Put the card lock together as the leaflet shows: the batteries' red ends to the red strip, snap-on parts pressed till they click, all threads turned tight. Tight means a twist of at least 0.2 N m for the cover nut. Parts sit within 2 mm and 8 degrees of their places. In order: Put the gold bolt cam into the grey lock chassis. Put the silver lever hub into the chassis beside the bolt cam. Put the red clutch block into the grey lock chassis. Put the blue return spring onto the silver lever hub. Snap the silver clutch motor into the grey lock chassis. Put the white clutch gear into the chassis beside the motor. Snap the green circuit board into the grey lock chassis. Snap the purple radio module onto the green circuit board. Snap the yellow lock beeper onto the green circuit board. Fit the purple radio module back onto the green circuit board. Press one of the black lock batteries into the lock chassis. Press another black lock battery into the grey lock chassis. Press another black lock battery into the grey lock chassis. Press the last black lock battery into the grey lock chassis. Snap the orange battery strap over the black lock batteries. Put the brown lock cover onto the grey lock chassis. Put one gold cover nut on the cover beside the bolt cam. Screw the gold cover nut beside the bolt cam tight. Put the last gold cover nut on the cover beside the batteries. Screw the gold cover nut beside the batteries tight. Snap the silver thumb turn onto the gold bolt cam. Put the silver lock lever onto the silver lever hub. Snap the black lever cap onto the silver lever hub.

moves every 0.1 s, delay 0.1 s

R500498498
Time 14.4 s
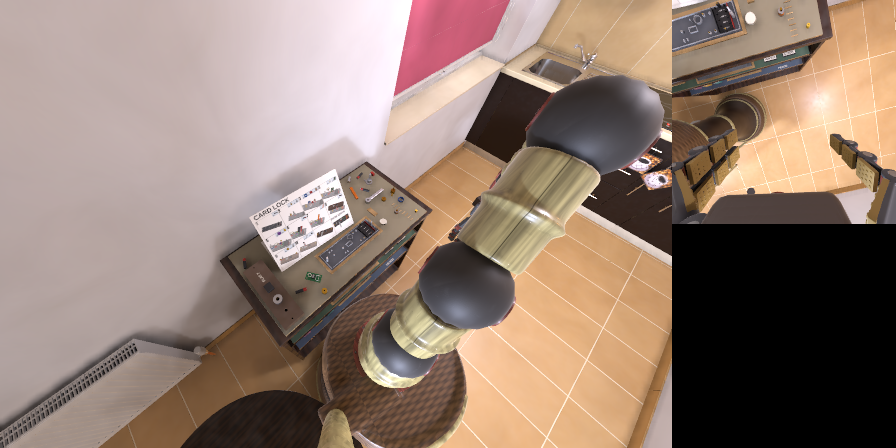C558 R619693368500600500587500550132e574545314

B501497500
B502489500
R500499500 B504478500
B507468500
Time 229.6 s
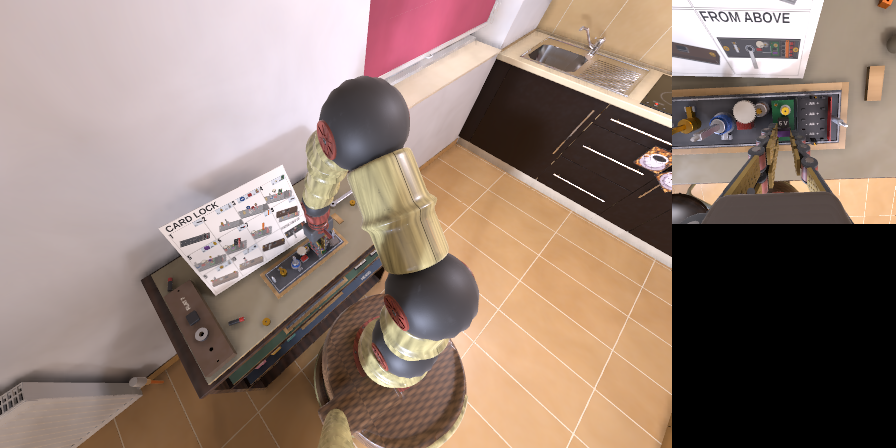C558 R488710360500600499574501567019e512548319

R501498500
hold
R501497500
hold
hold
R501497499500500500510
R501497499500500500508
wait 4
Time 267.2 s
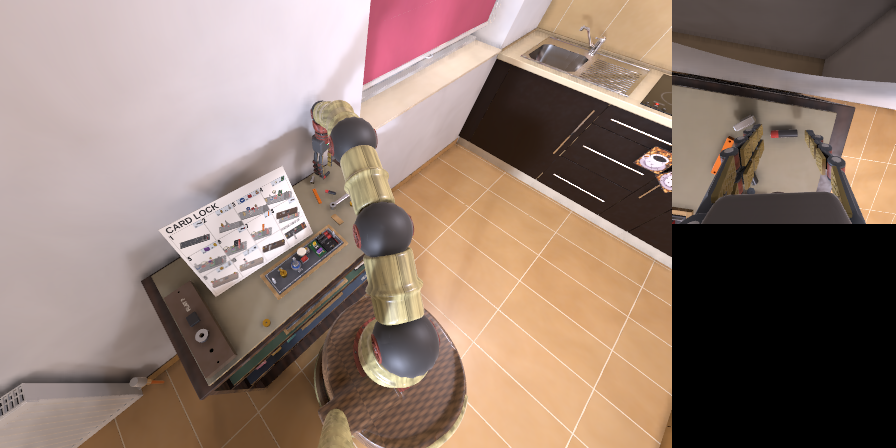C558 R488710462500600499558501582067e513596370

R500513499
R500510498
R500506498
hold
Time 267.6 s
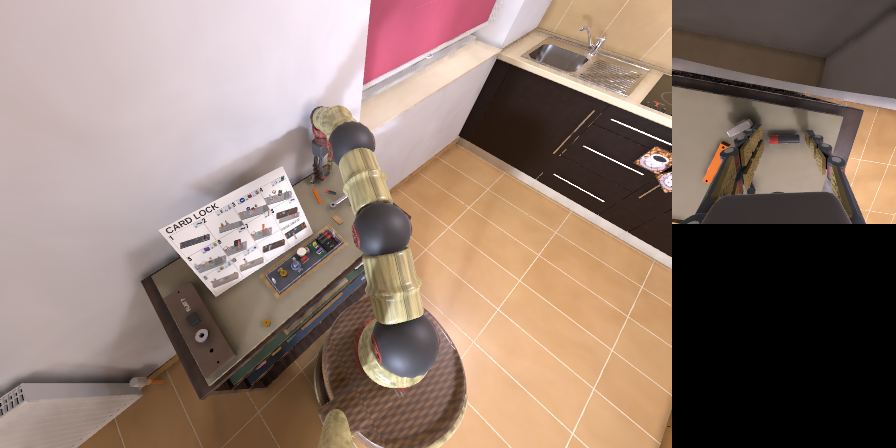C558 R488716462500600499557500582067e513600370

hold
hold
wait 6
R500497498500500500478
hold
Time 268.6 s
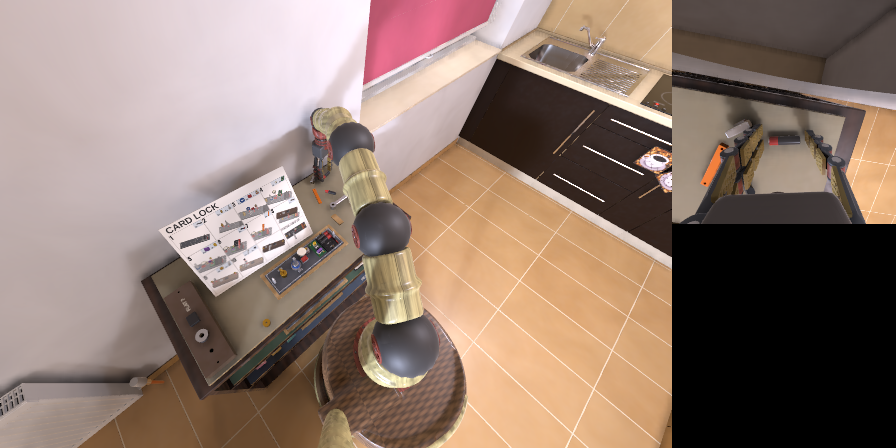C558 R487717462500600499557500582067e512600371

hold
hold
hold
hold
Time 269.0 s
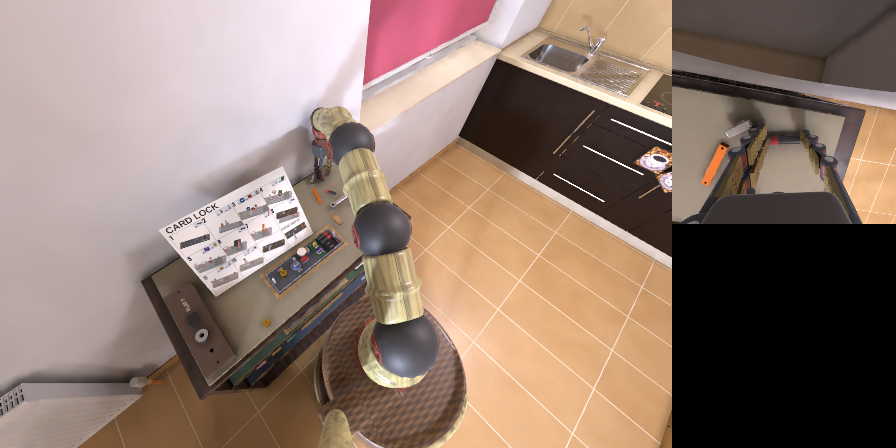C558 R487716462500600499557500582050e512600371

hold
hold
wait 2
R500491498500503500500
R501484496500506500500
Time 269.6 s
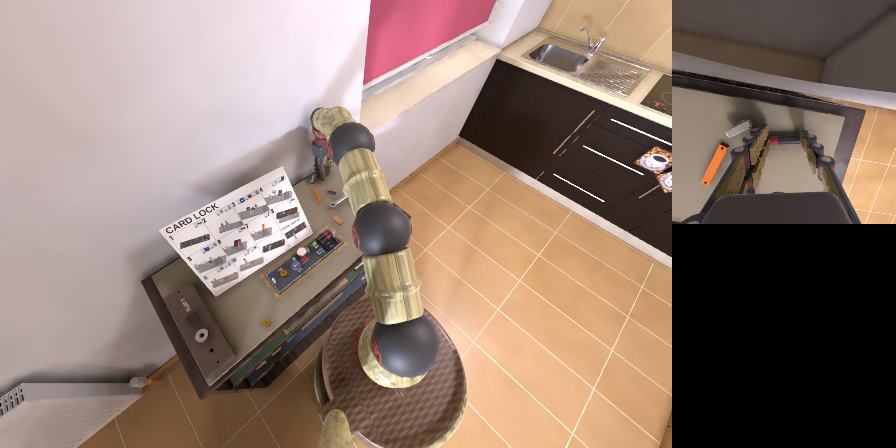C558 R487716462500600499557500582049e512600371

R501478493501511500500
R501480488500516500500
R501481484500519500500
R501486481499520500500
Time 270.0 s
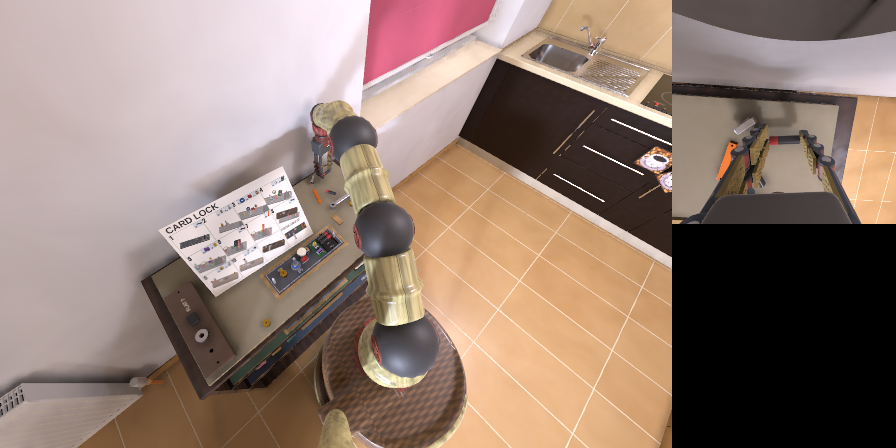C558 R488710460500600500568500573049e513593368

R502488479499519500500
R502490478499519500500
R502492477500520500500
R502493477500520499500
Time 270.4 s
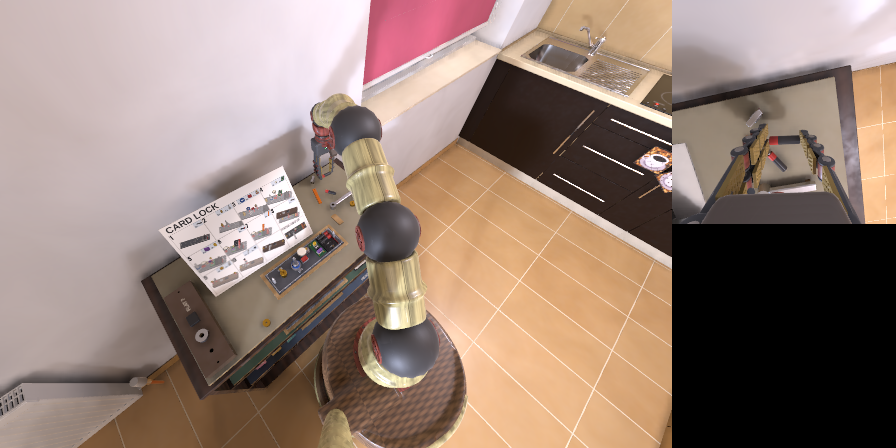C558 R489705452500600499586501552049e514585363

R502494476500520499500
R502494477500519500500
R502495477500519500500
R502495477499520500500
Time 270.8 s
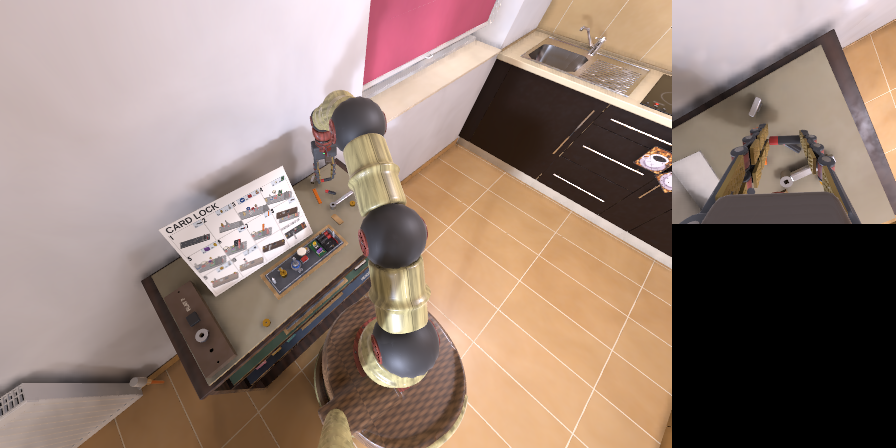C558 R490704444500600500597500525049e514577358

R502495477499520500500
R502495477500520500500
R503495477500520500500
R503495476500520500500
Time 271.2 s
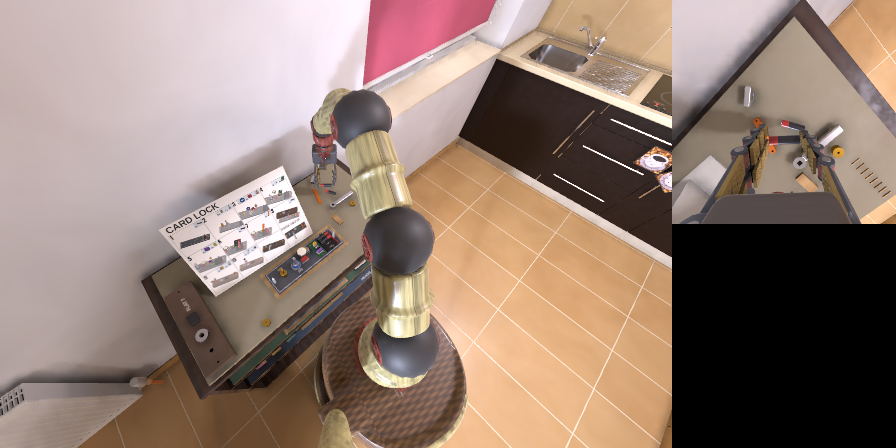C558 R491702435500600499600500498049e515571353

R503496476499519500500
R502496477500519500500
R502495478500520500500
R502495477500520500500
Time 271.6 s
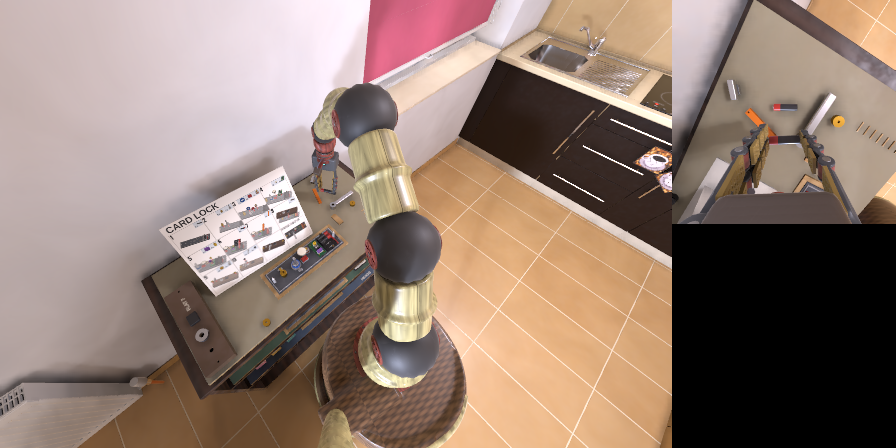C558 R491701427500600499596500474049e516565348

R503495477499520500500
R503496477499519500500
R502496479500518500500
R502496482500515500500
